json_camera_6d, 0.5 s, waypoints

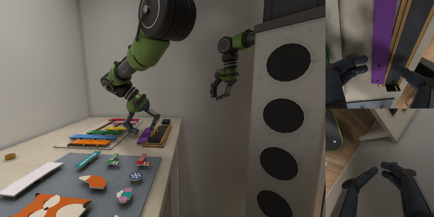R 267 -62 817, -28 77 57, -51 -63 59, 6, tips 0 -13 146, 12 11 147, -12 11 147. L -74 94 659, 21 97 14, 98 -19 -10, 47, tips 0 32 130, 12 -32 131, -12 -31 131. Base. Camera 218, -3 -99 -17
{"right": {"position": [0.267, -0.062, 0.817], "rotation": [-0.811, 0.124, -0.571, -0.511, -0.625, 0.590], "gripper": 0.006, "thumb": [0.000, -0.013, 0.146], "index": [0.012, 0.011, 0.147], "middle": [-0.012, 0.011, 0.147]}, "left": {"position": [-0.074, 0.094, 0.659], "rotation": [0.068, -0.157, 0.985, 0.976, -0.194, -0.098], "gripper": 0.047, "thumb": [0.000, 0.032, 0.130], "index": [0.012, -0.032, 0.131], "middle": [-0.012, -0.031, 0.131]}, "base": [0.000, 0.000, 0.000]}

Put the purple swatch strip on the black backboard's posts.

{"right": {"position": [0.267, -0.062, 0.817], "rotation": [-0.811, 0.124, -0.571, -0.510, -0.626, 0.590], "gripper": 0.006, "thumb": [0.000, -0.013, 0.146], "index": [0.012, 0.010, 0.146], "middle": [-0.012, 0.010, 0.146]}, "left": {"position": [-0.070, 0.111, 0.662], "rotation": [0.057, -0.149, 0.987, 0.976, -0.198, -0.087], "gripper": 0.047, "thumb": [0.000, 0.032, 0.130], "index": [0.012, -0.032, 0.131], "middle": [-0.012, -0.032, 0.131]}, "base": [0.000, 0.000, 0.000]}
